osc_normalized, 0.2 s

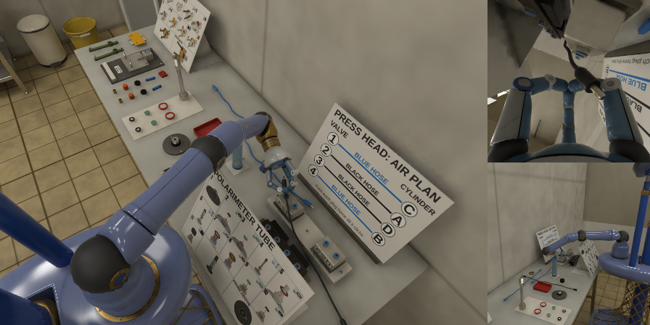R 587 45 132, -15 -94 -30, 97 -19 13, 2, tips 0 -10 132, 7 4 133, -8 4 132. Base. Camera 201 -321 982, 30 51 -81, 86 -50 0

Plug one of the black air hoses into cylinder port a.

[0.000, 0.000, 0.000, 0.000, 0.000, 0.000, 0.96, 0.000, 0.000, 0.000, 0.020, 0.013, 0.007, 0.000, 0.000, 0.006, 0.000, 0.000, 0.000]
